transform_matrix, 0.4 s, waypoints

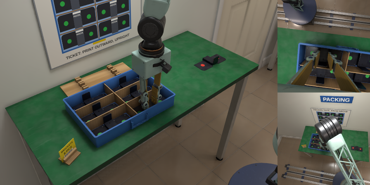R 507 415 34, 0 0 -100, 2 100 0, 36. Camera -104 962 758, 60 -48 -63, -63 -78 -1
matrix: -1.000 0.022 -0.003 0.507 0.022 1.000 -0.002 0.415 0.003 -0.002 -1.000 0.034; gripper: 0.036

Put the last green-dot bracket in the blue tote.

matrix: -1.000 0.022 0.001 0.507 0.022 1.000 0.000 0.415 -0.001 0.000 -1.000 0.030; gripper: 0.020
